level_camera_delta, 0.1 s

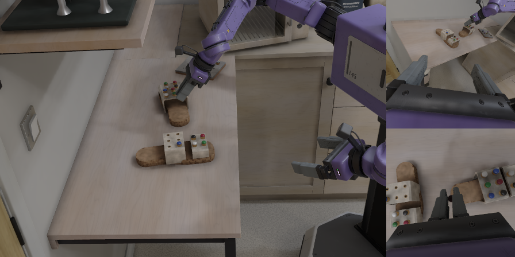R -104 900 1405, -59 81 -6, -10 0 99, 14. L 221 769 908, -64 38 66, 69 -9 72, 94. Camera 1024, -4 59 80, 100 7 0

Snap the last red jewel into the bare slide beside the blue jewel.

R496503437499491500486 L500500500500500500500
